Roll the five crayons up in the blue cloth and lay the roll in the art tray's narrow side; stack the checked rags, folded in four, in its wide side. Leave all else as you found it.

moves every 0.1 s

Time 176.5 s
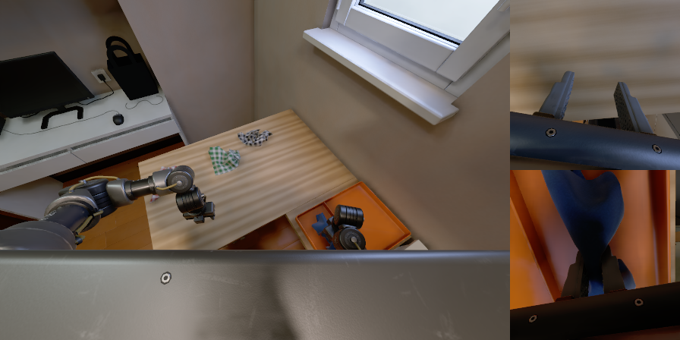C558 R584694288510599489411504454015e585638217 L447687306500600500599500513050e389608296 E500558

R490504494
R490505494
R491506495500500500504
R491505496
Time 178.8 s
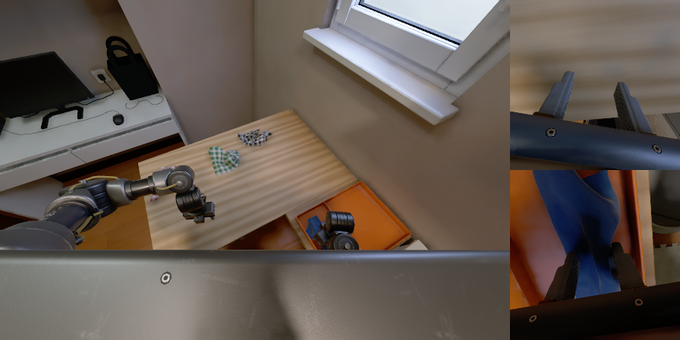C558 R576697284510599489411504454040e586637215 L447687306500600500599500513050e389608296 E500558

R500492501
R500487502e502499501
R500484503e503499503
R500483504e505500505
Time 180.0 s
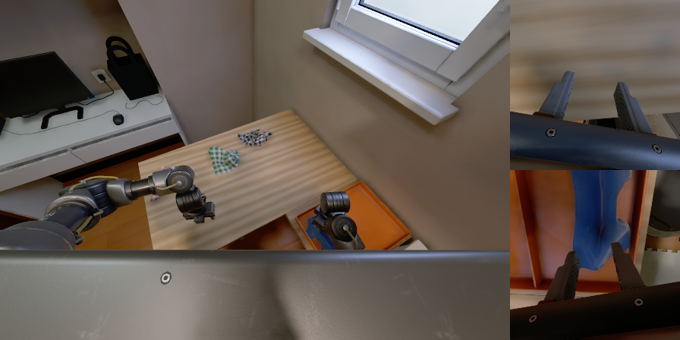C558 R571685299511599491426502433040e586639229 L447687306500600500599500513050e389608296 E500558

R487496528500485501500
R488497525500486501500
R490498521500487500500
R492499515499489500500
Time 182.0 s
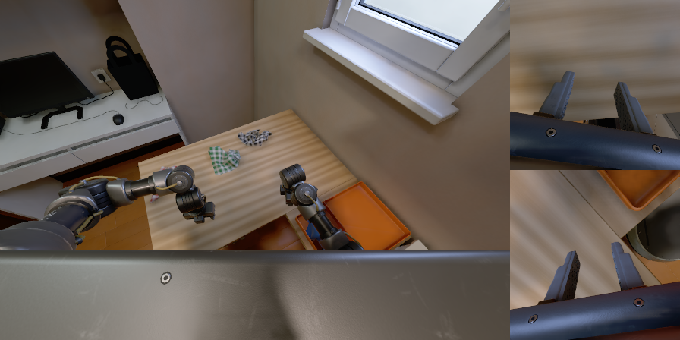C558 R542685327514599499493499400040e570640259 L447687306500600500599500513050e389608296 E500558

R471501516501484500500
R472502515500485500500
R472501514500486501500
R473501512500487501500
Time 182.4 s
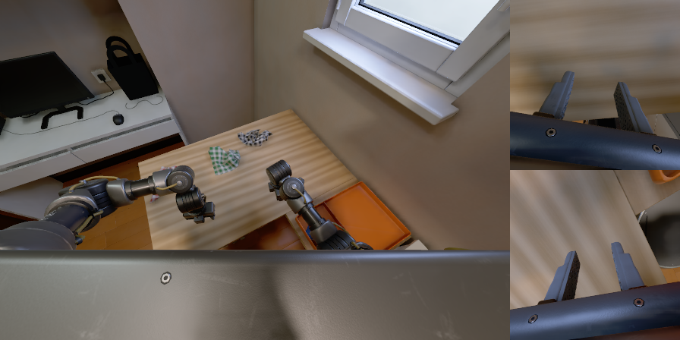C558 R530686333514599502515500401040e563638266 L447687306500600500599500513050e389608296 E500558

R471501511500486501500
R471502511500486500500
R472502510500486500500
R475502508500487500500
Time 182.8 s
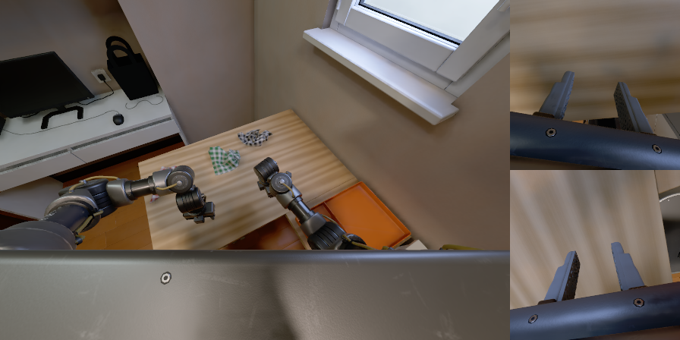C558 R517687338513599505536499407040e557636272 L447687306500600500599500513050e389608296 E500558

R481501506500489500500
R487500504501491500500
R494500502501495501500
hold
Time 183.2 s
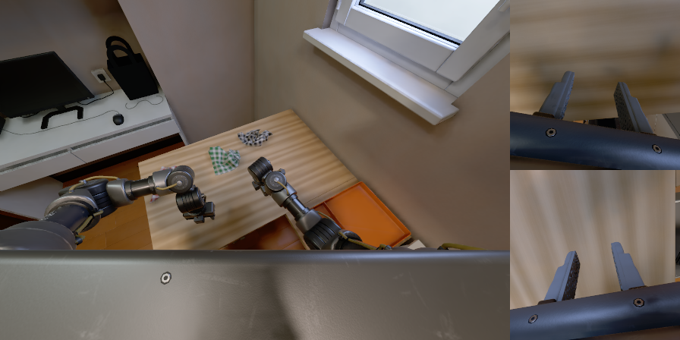C558 R513687340512599507546500411040e554635274 L447687306500600500599500513050e389608296 E500558

R500500500
hold
hold
B502500504
B507500517
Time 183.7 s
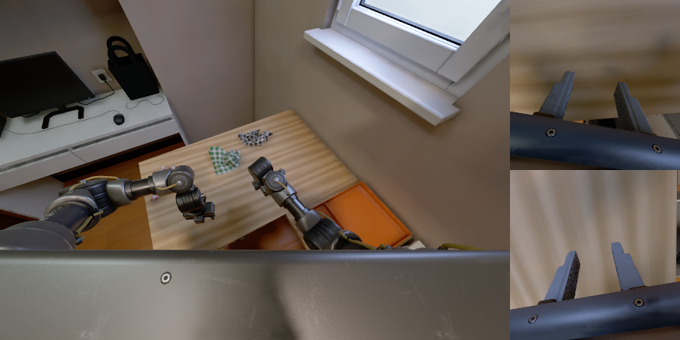C558 R512687340512599507546501411040e553635274 L447687306500600500599500513050e389608297 E500558

B513500536
L499501501 B519501552
R498501502 B524501561
B525501562
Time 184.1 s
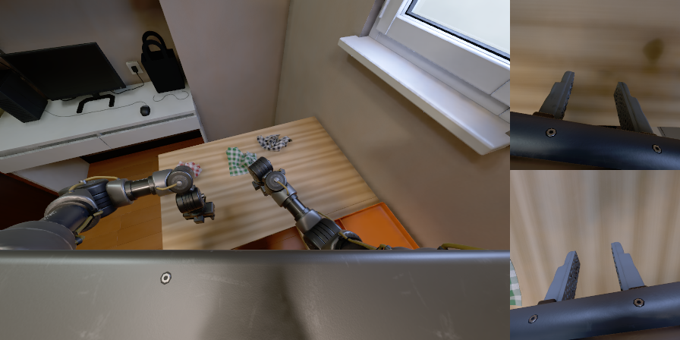C558 R512687340512599507546501411040e553635275 L446687306500600500599500513050e388608296 E500558

L499500500 B523501558
B519501550
L501499498 B513501533
B505500514
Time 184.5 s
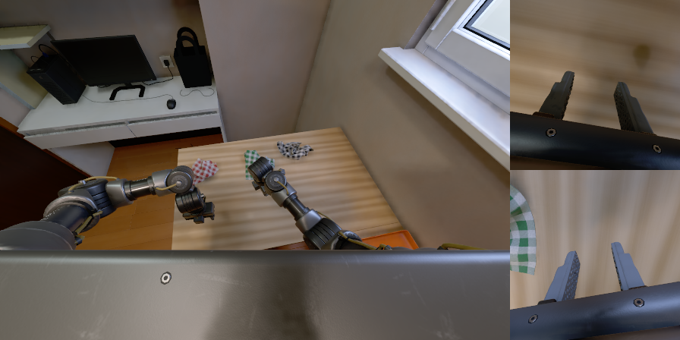C558 R512687339512599507546500411040e554634274 L447687305500600500599500513050e389608295 E500558

R502499498500500500500 L502499499
L502499499
hold
hold
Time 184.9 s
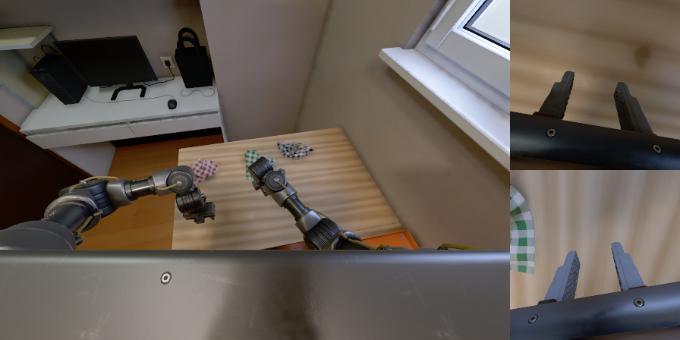C558 R512687340512599507546500411040e553635275 L447687306500600500599500513050e388608296 E500558

hold
hold
hold
hold
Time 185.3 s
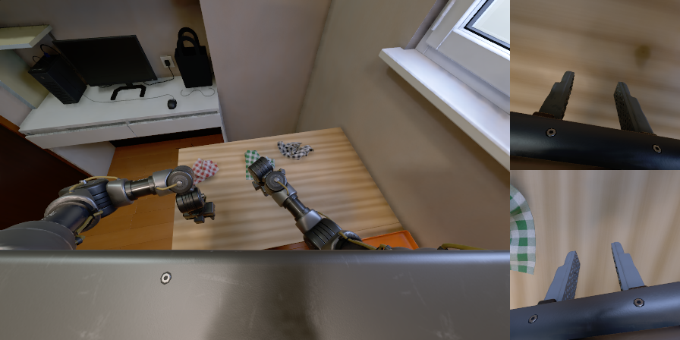C558 R513687339512599506546500411040e553635274 L447687306500600500599500513050e389608296 E500558

hold
hold
hold
hold
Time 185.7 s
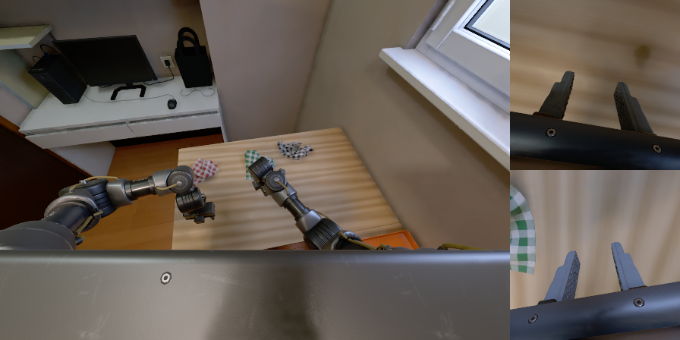C558 R513687339512599506546500411040e553635274 L447687306500600500599500513050e389608296 E500558

hold
hold
hold
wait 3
R501499502501497501500 L502500502501500500497
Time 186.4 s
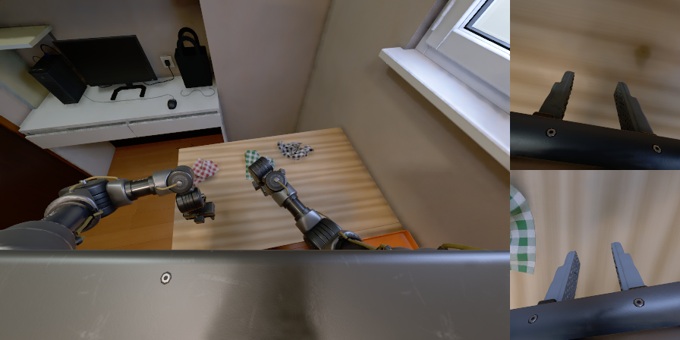C558 R513687340512599507546500411040e553635274 L447687306500600500599500513050e389608296 E500558

R502499505503494501497 L503500505502500499496e500496504
R504498509504492502500 L506501509503500499500e501492509
R506497513505491502500 L507501512504499499496e503490512
R507496517506489502500 L510502516504499499500e506490514
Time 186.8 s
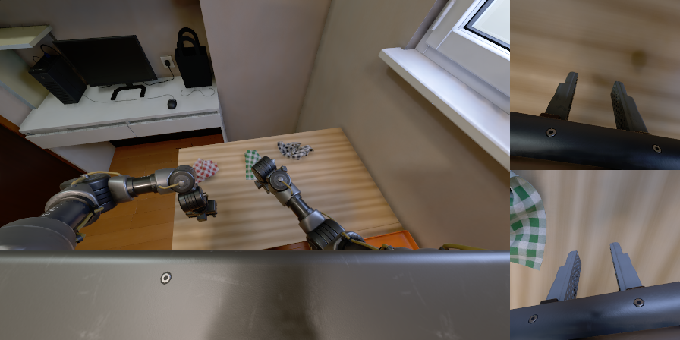C558 R514686343509599512554506416037e556635274 L449687309501600504599499513042e390605299 E500558

R508496519506488502500 L512502519504499499496e508491514
R509496522506488503500 L514502522505500499500e510495512
R509496523506488503500 L515503523505500498496e510499508
R509495525507487503497 L515503525505499498500
